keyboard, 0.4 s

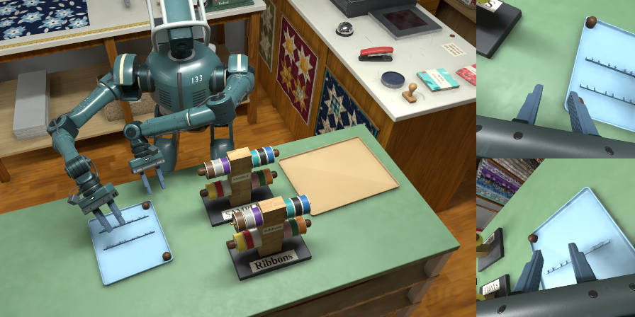R -386 1116 771, 51 67 -54, -85 49 -19, 39. L -287 1151 944, 31 76 -57, -87 -3 -50, 39. Base. Camera 1219, 0 73 69, 100 1 0

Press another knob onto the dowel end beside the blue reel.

L> a35 f8 s15 i1 e1 l1
